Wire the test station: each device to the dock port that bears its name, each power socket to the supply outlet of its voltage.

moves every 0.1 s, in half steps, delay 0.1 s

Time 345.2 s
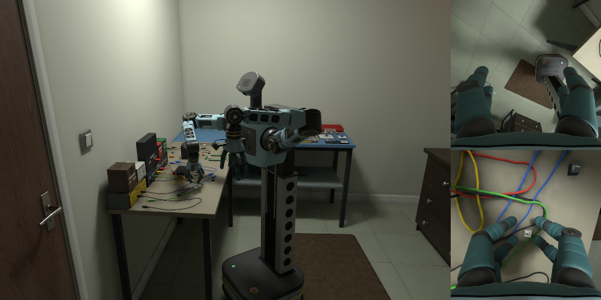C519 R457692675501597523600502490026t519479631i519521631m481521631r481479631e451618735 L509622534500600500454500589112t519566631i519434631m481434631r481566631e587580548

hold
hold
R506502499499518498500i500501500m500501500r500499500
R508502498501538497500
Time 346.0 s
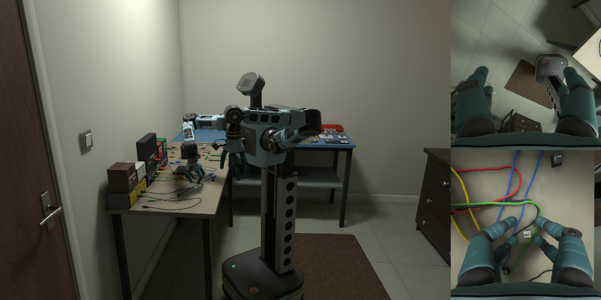C519 R458692675509597522592500461027t519479631i519522632m481522631r481478631e451619736 L509622534500600500454500589112t519566631i519434631m481434631r481566631e587580548

R515504486500626500500
R514506484500630500500
R510506482500632500500
R508506483500634500500
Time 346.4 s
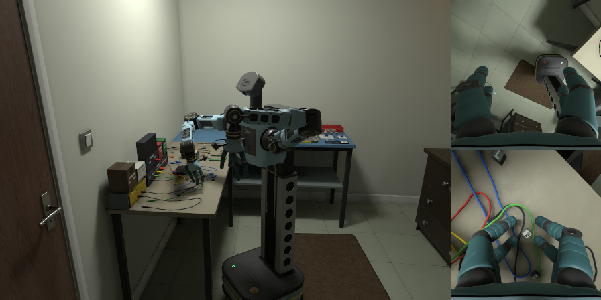C519 R461693673521597510544500410027t519479631i519522632m481522631r481478631e454620741 L509622534500600500454500589112t519566631i519434631m481434631r481566631e587580548

R504504483500634500500e525500536
R500504484500632500500
R498504485499622498500
R497504488499610498500
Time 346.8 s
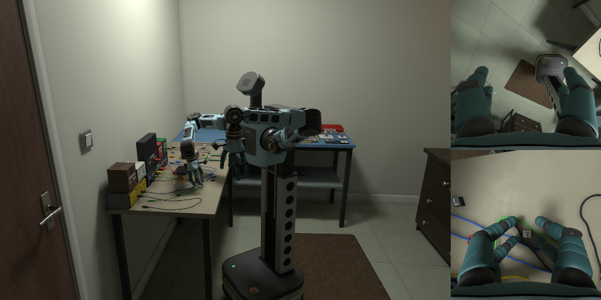C519 R461694670522597492467500406027t519479631i519522632m481522631r481478631e458620747 L509622534500600500454500589112t519566631i519434631m481434631r481566631e587580547

R496504490500592500500
R498506492500572500500
R500516496500550500500
R502526496500530500500
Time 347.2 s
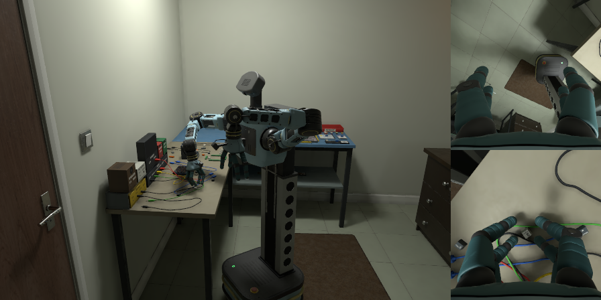C519 R460694668515597481420500440027t519479631i519522632m481522631r481478631e461621751 L509622534500600500454500589112t519566631i519434631m481434631r481566631e587580547

R503534498500514500500
R503534498500502500500
R504524500500486500500
R507512503500466500500
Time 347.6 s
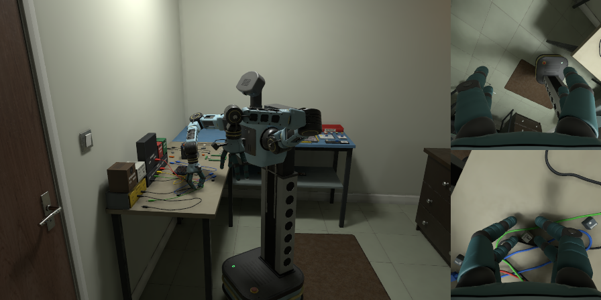C519 R459699667513597479413501450027t519479631i519522632m481522631r481478631e461623751 L509622534500600500454500589112t519566631i519434631m481434631r481566631e587580547

R509504504500442500500e487496487
R510502505498424501500e485498479
R511502507500414500500e481496477
R510502508500412500500
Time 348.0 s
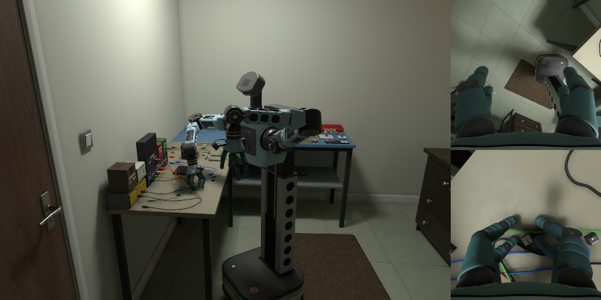C519 R460700668518597483430500428027t519479631i519522632m481522631r481478631e459623749 L509622534500600500454500589112t519566631i519434631m481434631r481566631e587580548

R507502507500422500500r500499500
R506502506500438500500t500506500i500494500m500495500r500505500
R505502504500462500500
Rt500506500i500494500m500495500r500505500
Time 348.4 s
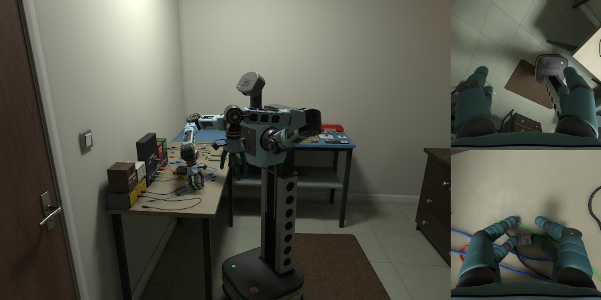C519 R461701670523597492467500406027t519479631i519522632m481521631r481479631e457622745 L509622534500600500454500589112t519566631i519434631m481434631r481566631e587580548

Rt500505500i500494500m500495500r500505500
Rm500495500r500505500
Rt500502499i500497499m500498499r500503499
Rt500506498i500492497m500493498r500508498
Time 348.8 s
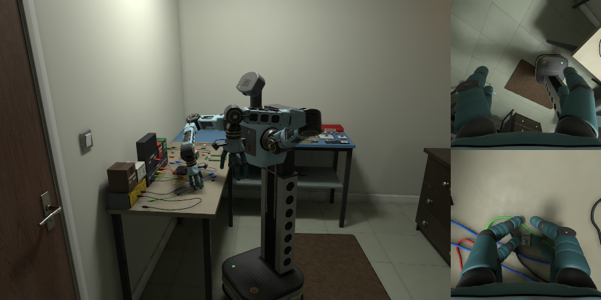C519 R461700670524597495478500402010t519487631i519514632m481515631r481484631e456622745 L509622534500600500454500589112t519566631i519434631m481434631r481566631e587580548

Rt499500500i500499500m500497500r500504500
Rm500497500r500504500
Rt500498501m500497500r500504500
Rt500499500r500505499
Ri500501500m500496499
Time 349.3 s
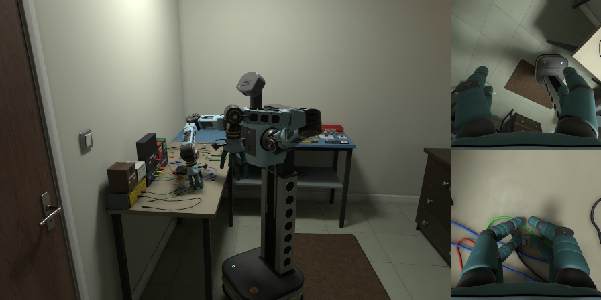C519 R461700670524597495478500402008t518488631i519512631m481514632r481486632e456622745 L509622534500600500454500589112t519566631i519434631m481434631r481566631e587580548

Rm500495499
Rr500506499
hold
Rm500494499r500507498
Rm500494498
Rr500508497
Rm500494498
Rm500493498r500508497
Rr500508497
Rm500493497r500509497
Rm500492497
hold
Rr500509496
Rr500510496
Rm500491497
hold
Rm500491496r500510496
Rm500490496r500511496
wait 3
Rm500489496r500511495
Rr500512495
hold
Rm500488496
Rr500512495
hold
Rm500488495r500513495
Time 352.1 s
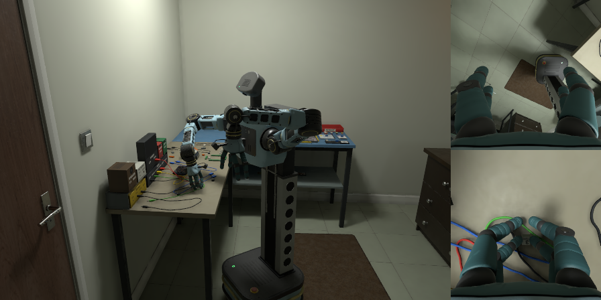C519 R461700670524597495478500402008t518488631i519512631m481514631r481487631e456622745 L509622534500600500454500589112t519566631i519434631m481434631r481566631e587580548

Rm500487495
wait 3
R504502500t500502500i500497500m500490496r500510496
R504500500t500504500i500495500m500496499r500503499
Rt500504500i500495500m500498499r500501499
Rt500504500i500495500m500499500r500501500
Rt500504500i500495500
Rt500505500i500495500r500501500
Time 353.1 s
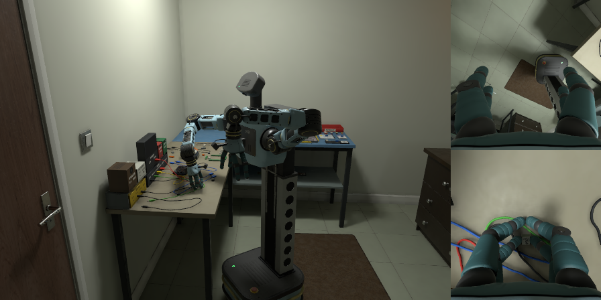C519 R461700670524597495478500402000t518492631i519508631m481514632r481485631e456622745 L509622534500600500454500589112t519566631i519434631m481434631r481566631e587580548

Rt500505500i500494499
Rt500506499m500498499
Rt500504498i500493497m500494498r500506498
Rt500507496i500487494m500488496r500512496
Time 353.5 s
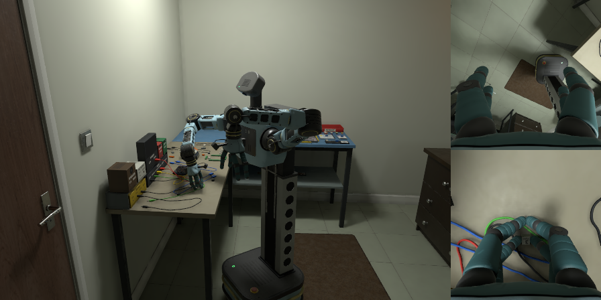C519 R461700670524597495478500402000t518495632i519507633m481514632r481485632e456622745 L509622534500600500454500589112t519566631i519434631m481434631r481566631e587580548

R502502499t500510495i500482492m500484494r500516494
Ri500483492r500516494
Rt500510495i500483491
Rm500485494
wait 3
R503488498500498500500
R505476497500494500500
R510474494500480500500
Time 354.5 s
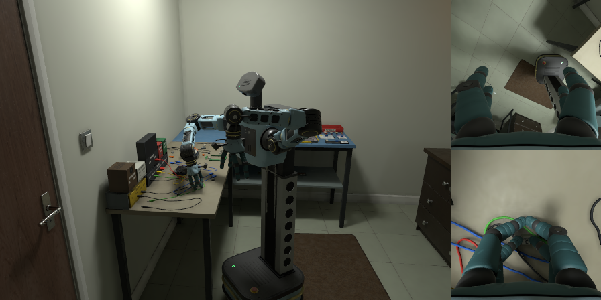C519 R461700670524597495478500402000t518495631i519505632m481513631r481487632e456622745 L509622534500600500454500589112t519566631i519434631m481434631r481566631e587580548

R516482492500460500500
R522490486500434500500
R526496482500412500500e470500448
R529500478500396500500t500508497i500487494m500489496r500511496e466500434
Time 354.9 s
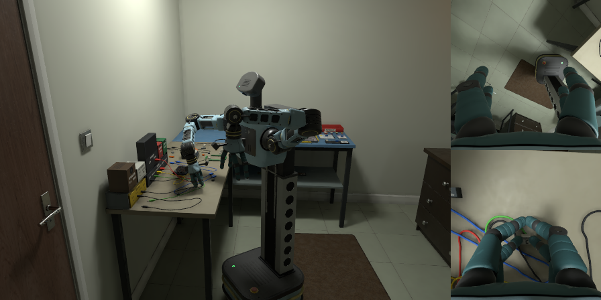C519 R463696669524597498493500400000t518495631i519505632m481513631r481487632e455622742 L509622534500600500454500589112t519566631i519434631m481434631r481566631e587580548

R529500478502390499500t500504498i500493497m500493498r500507498e467496427
R528500476500388500500
R525500475500388500500i500493496r500507497
R523502472500386500500t500504498i500493496
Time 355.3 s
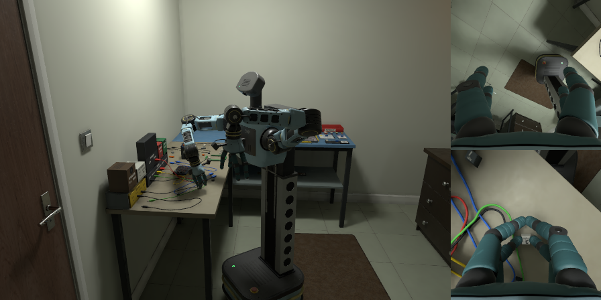C519 R467696666520597514558500419000t518494632i519506632m481514632r481486632e449621730 L509622534500600500454500589112t519566631i519434631m481434631r481566631e587580548

R522500470500386500500
R521500469500386500500t500503498i500494496e487494433
R521500466500388500500i500494497e491492435
R520500464500390500500e494492440
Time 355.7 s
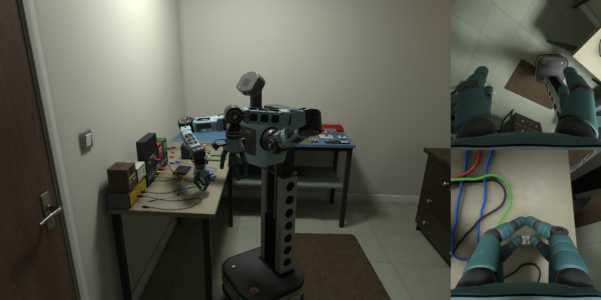C519 R470696661507597524596500473000t518494631i519506632m481514632r481486632e446621717 L509622534500600500454500589112t519566631i519434631m481434631r481566631e587580548

R519502465500396500500e496490448
R516504469500412500500e497492464
R513510476500434500500t500503498
R509520485500460500500i500495497
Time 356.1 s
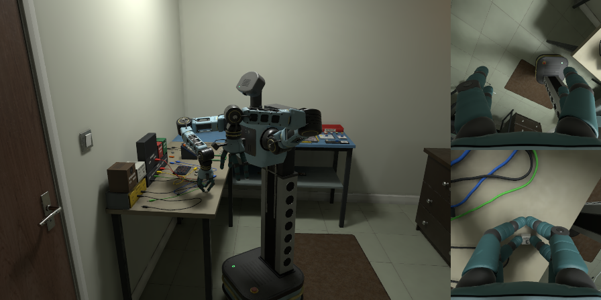C519 R472696656493597524596500529000t518494631i519506631m481514632r481486632e445619706 L509622534500600500454500589112t519566631i519434631m481434631r481566631e587580548

R507528493t500502499
R503526498t500497500i500501499m500496498r500504498
Rt500489501i500510500m500502499r500498499
R503506498498500501500t500484500i500517500m500506499r500494499
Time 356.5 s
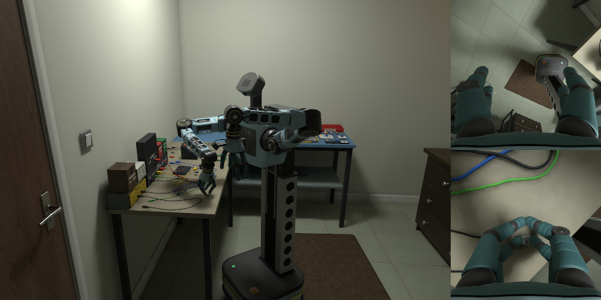C519 R473699654488597522586499551000t518493630i519506631m481514632r481486632e445621703 L509622534500600500454500589112t519566631i519434631m481434631r481566631e587580548

R504502500m500506499r500494499
Rt500494500i500509500m500505500r500495500
Ri500503500r500498500
Rt500501500m500501500
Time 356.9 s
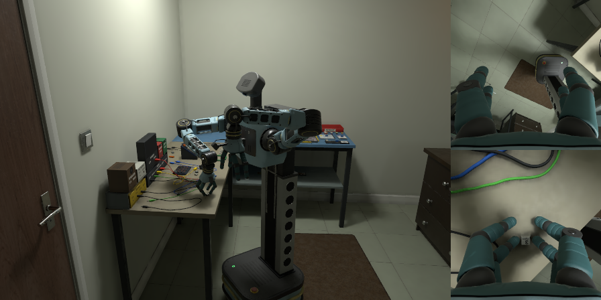C519 R473701654488597521586500551027t518478631i519521631m481519631r481481631e445621703 L509622534500600500454500589112t519566631i519434631m481434631r481566631e587580548

R503496498t500499500i500499500m500499500r500501500
R503478498t501500500m500501500r500499500
R503458498t500501500
R502446499t500501500
R502446499
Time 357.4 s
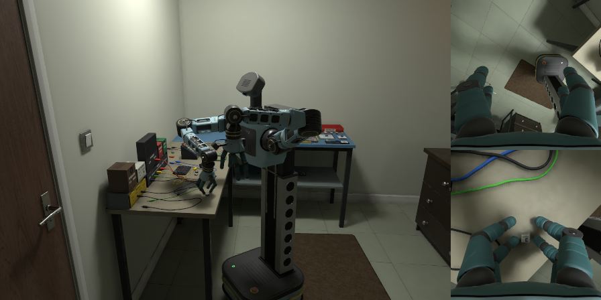C519 R473697654488597521586500551028t519478631i519522631m481520631r481480631e445620703 L509622534500600500454500589112t519566631i519434631m481434631r481566631e587580548

R504464500t500501500
R503482498
hold
hold
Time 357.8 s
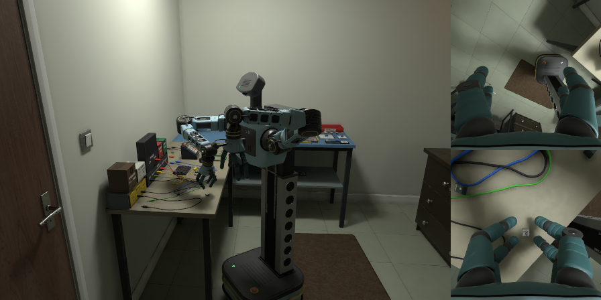C519 R473690654488597521586500551026t519479631i519521631m481521631r481479631e445616705 L509622534500600500454500589112t519566631i519434631m481434631r481566631e587580548

hold
R488496515499514498500t500503500i500496500m500497500r500503500
R470490532499528498500t500503499i500495499m500495499r500504499
R447482556496544498500t500502500i500497500m500497500r500503500
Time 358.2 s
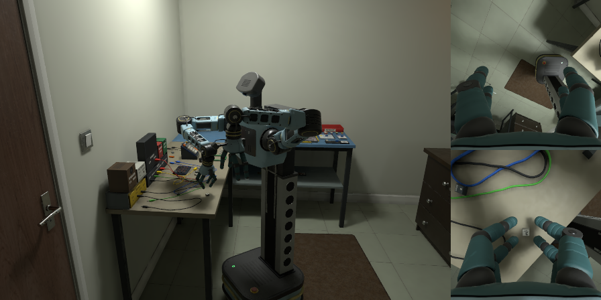C519 R473690654488597521587500549025t519480631i519521631m481521631r481480631e445616706 L509622534500600500454500589112t519566631i519434631m481434631r481566631e587580548

R431476575497554499500t500502500i500496499m500496499r500503500
R422472590496558500500t500499501i500501501m500500501r500498501e533486642
R422470602497558499500t500502499i500495499m500495499r500504499
R430470611497554499500t500500501i500501500m500501500r500500501
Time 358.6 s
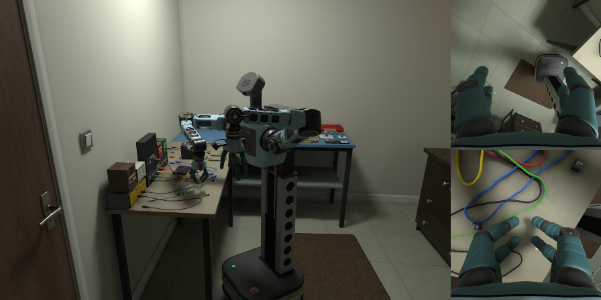C519 R461686666496598521598499522018t519482631i519517631m481517631r481483631e447614725 L509622534500600500454500589112t519566631i519434631m481434631r481566631e587580548

R437470619498550501500i500501500
R445470625498548501500t500499501
R456470630498546501500r500499500
R470472635498544501500
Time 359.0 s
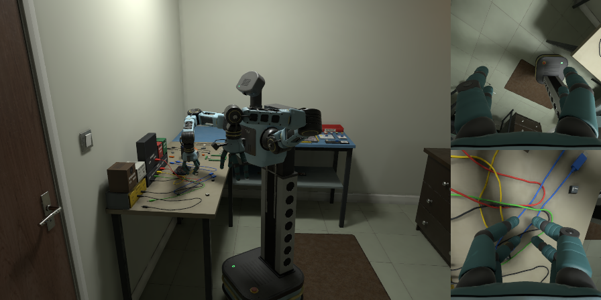C519 R450681685503598519600499491019t519482632i519517631m481517631r481483631e459614749 L509622534500600500454500589112t519566631i519434631m481434631r481566631e587580547

R481476638499544503500
R494480640499546503500e623528577
R505482642499546503500e626532564
R520482640499548503500e629536550
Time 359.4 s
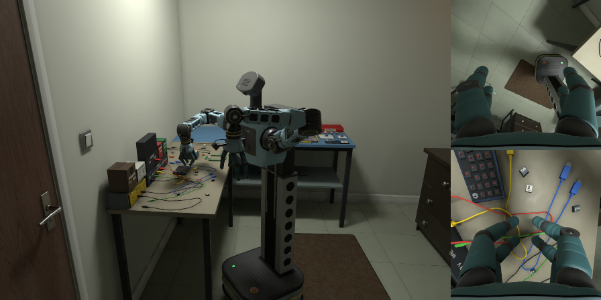C519 R445676709506599515594499465019t519482632i519517631m481517631r481482631e480618767 L509622534500600500454500589112t519566631i519434631m481434631r481566631e587580547

R533482637499550503500
R547482633499556503500e627508523
R553482629499560503500e623484514
R555482624499564503500e610468503
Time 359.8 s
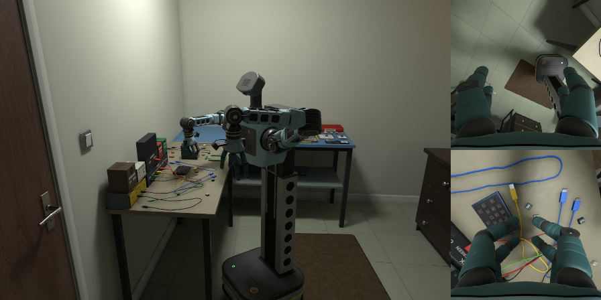C519 R449673732509599510579499439019t519482632i519517631m481517631r481482631e505623775 L509622534500600500454500589112t519566631i519434631m481434631r481566631e587580547

R546482617499566503500e589466497
R524482619499566503500
R501484624500564504500
R483484630500562504500
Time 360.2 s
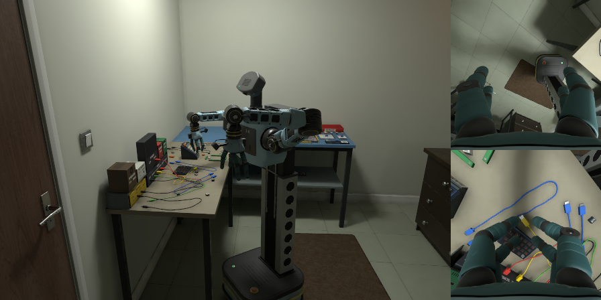C519 R456670753510599505550499414019t519482632i519517631m481517631r481482631e525619775 L509622534500600500454500589112t519566631i519434631m481434631r481566631e587580547

R476482630500562504500e477494505
R478482624502560503500e466498506
R478484614503556505500e458498507
R482488593503546505500e459498506
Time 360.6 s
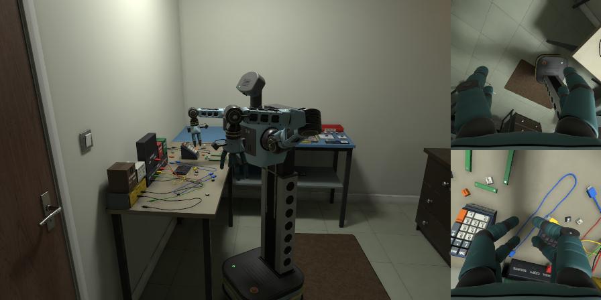C519 R453667775509600500515499401019t519482632i519517631m481517631r481482631e527618775 L509622534500600500454500589112t519566631i519434631m481434631r481566631e587580548

R486490569502534503500e459496506
R492494540504520502500e465496505
Re472500503
hold
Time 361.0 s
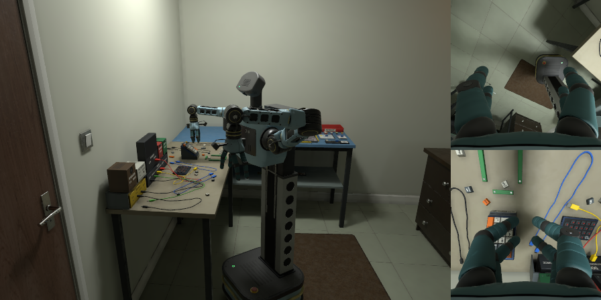C519 R450666788507600499494499400019t519482632i519517631m481517631r481482631e524617775 L509622534500600500454500589112t519566631i519434631m481434631r481566631e587580547

hold
R503500498500500500500
hold
hold
B498499501
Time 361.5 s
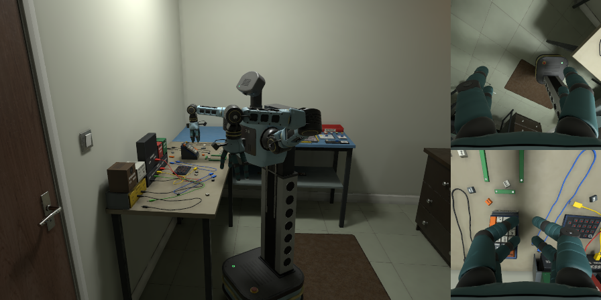C519 R449665789507600500491500400019t519482632i519517631m481517631r481482631e523618775 L509622534500600500454500589112t519566631i519434631m481434631r481566631e587580547

B493494505
B486486511
B479478516
B473471521
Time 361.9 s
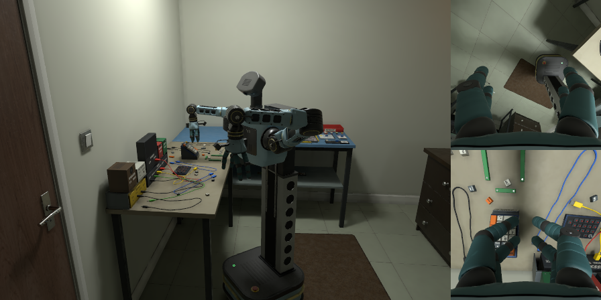C519 R448665790507600500493501400019t519482632i519517631m481517631r481482631e523618778 L512622536500600500453500588112t519566631i519434631m481434631r481566631e590580552

B467465526
B462459530
R503500498 B459455533
B456452535
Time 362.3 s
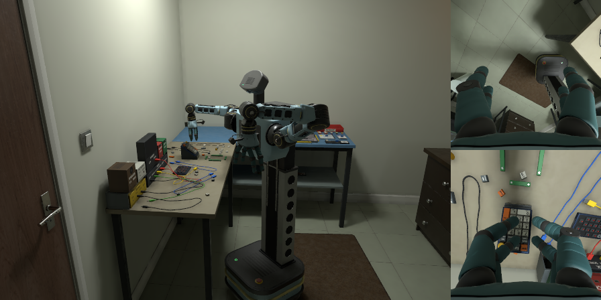C519 R445665800507600500499500400019t519482632i519517631m481517631r481482631e519618795 L525622551500600500447500585112t519566631i519434631m481434631r481566631e603579573

B454450537
B453449537
B453449537
B455451536
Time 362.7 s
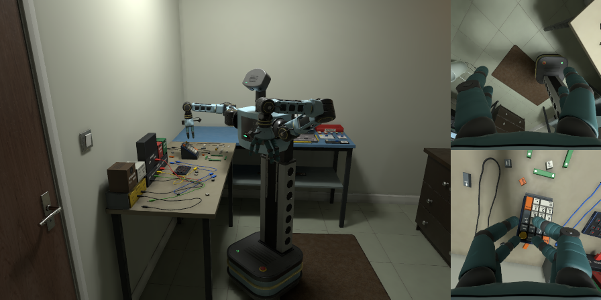C519 R437665817507600501511500401019t519482632i519517631m481517631r481482631e512618818 L546622578500600500437500578112t519566631i519434631m481434631r481566631e619580607

B457453534
B461457531
B465462528
B470469524
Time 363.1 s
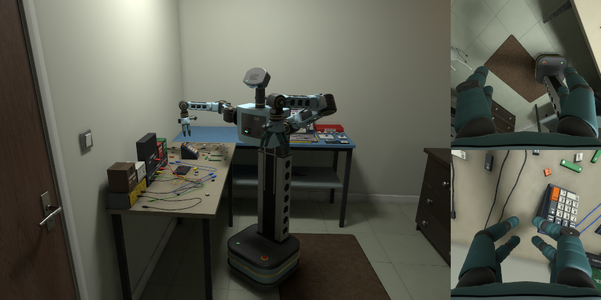C519 R429665829507600502520500402019t519482632i519517631m481517631r481482631e503618839 L559622602500600500431500572112t519566631i519434631m481434631r481566631e630580640

B476475519
B483482514
B490489508
hold
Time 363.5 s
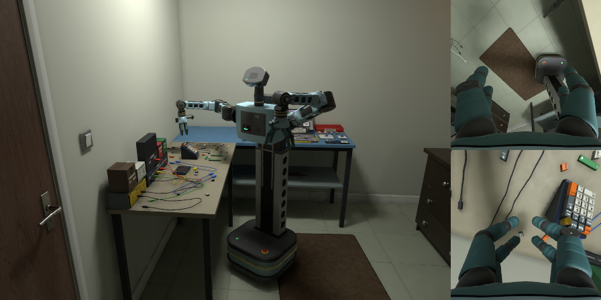C519 R422665838507600502527500404019t519482632i519517631m481517631r481482631e496618850 L568622620500600500426500567112t519566631i519434631m481434631r481566631e636580659

hold
hold
hold
hold
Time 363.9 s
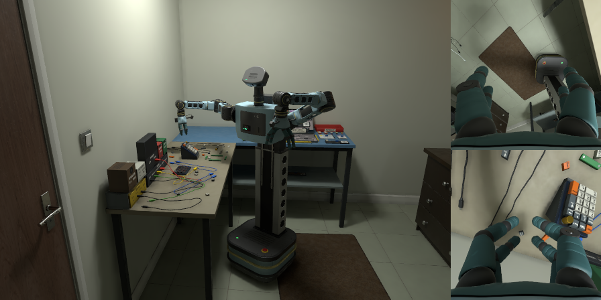C519 R422665838507600502527500404019t519482632i519517631m481517631r481482631e496618851 L569622620500600500425500567112t519566631i519434631m481434631r481566631e636580661

hold
hold
hold
R496512512500508500500 L504504500
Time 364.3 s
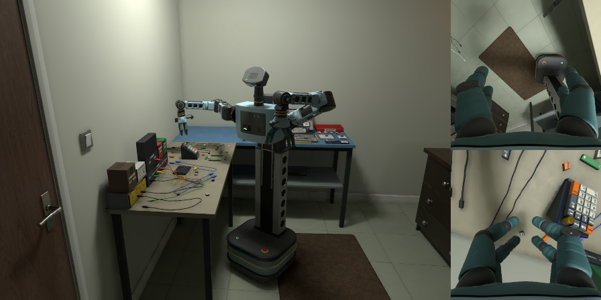C519 R422666838507600502527500404019t519482632i519517631m481517631r481482631e496618851 L568622621500600500425500567112t519566631i519434631m481434631r481566631e636580661

R484528531499518503500
R469548552499530503500
R457564568500538504500
R448574579500544504500
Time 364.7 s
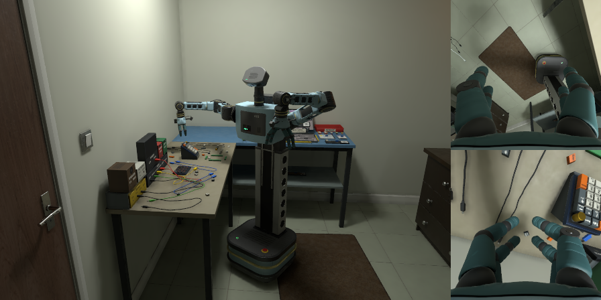C519 R419669842506600501519500402019t519482632i519517631m481517631r481482631e494618851 L568622621500600500425500567112t519566631i519434631m481434631r481566631e636579661

R444578584501546506500
R445576583501546506500
R451572577501544506500
R463558562501538506500
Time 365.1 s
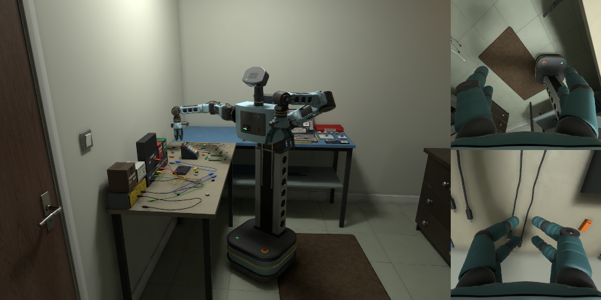C519 R410681854505600499496499400019t519482632i519517631m481517631r481482631e485620848 L568622621500600500425500567112t519566631i519434631m481434631r481566631e636580661

R473540545503528505500
R488522526
R497508511502508503500
hold
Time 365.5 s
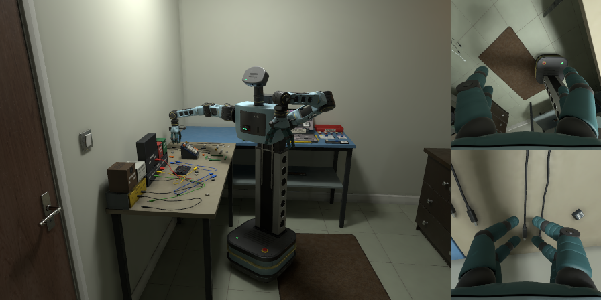C519 R403691865503600499475499403019t519482632i519517631m481517631r481482631e476622843 L568622621500600500425500567112t519566631i519434631m481434631r481566631e636580661

hold
hold
hold
hold
R509500495
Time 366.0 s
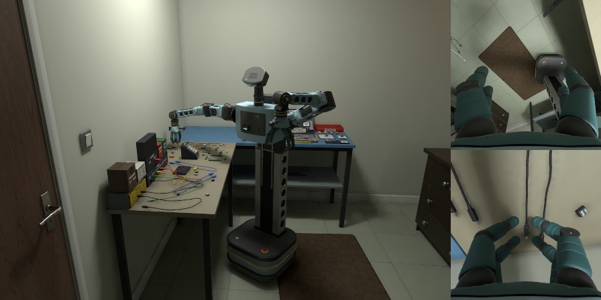C519 R402691866502600499473500404019t519482632i519517631m481517631r481482631e476622843 L568622621500600500425500567112t519566631i519434631m481434631r481566631e636580661

hold
hold
R507500496
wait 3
R509516495
R507532496502500499500
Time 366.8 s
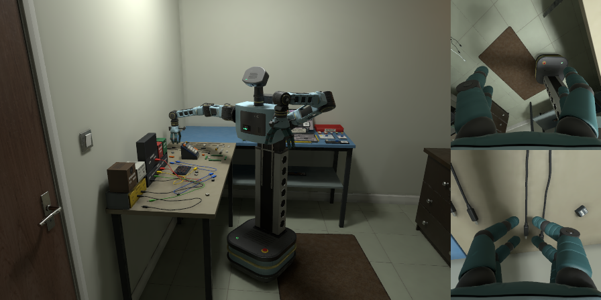C519 R402691866502600499473500404019t519482632i519517631m481517631r481482631e476622843 L568622621500600500425500567112t519566631i519434631m481434631r481566631e636580661

R506546494
R506550494
R509542495
R511530495
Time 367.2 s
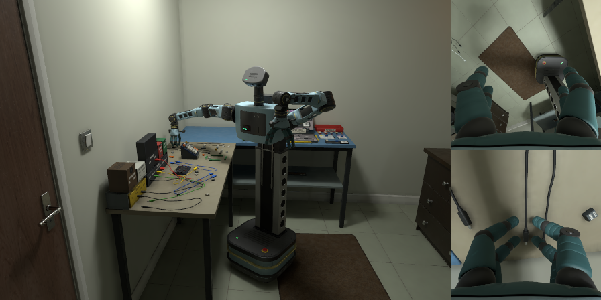C519 R402698865502600500473501404019t519482632i519517631m481517631r481482631e473623841 L568622621500600500425500567112t519566631i519434631m481434631r481566631e636580661

R511516495498502501500
hold
hold
Rt500506499i500496500m500496500r500505500
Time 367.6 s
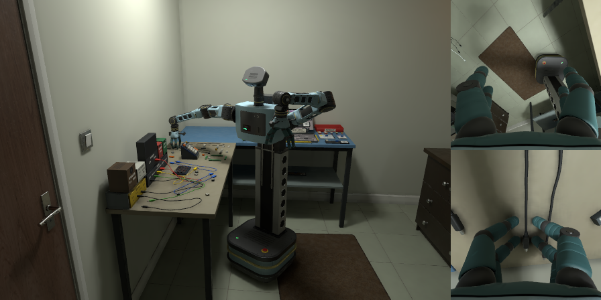C519 R401702866502600500473500404019t519482632i519517631m481517631r481483631e472624840 L568622621500600500425500567112t519566631i519434631m481434631r481566631e636580661

hold
Rt500506499
Rt500503500i500496500m500496500r500505500
Rt500502499i500497499m500496499r500504499
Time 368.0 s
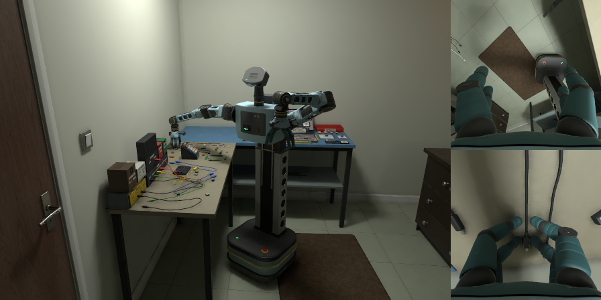C519 R401702866502600500472500404010t519488631i519514631m481514631r481485631e472624840 L568622621500600500425500567112t519566631i519434631m481434631r481566631e636579661

Rt500507497i500488495m500488495r500513495
Rt500512494i500481491m500481491r500520490
Rt500512495i500482491m500480490r500521490
hold
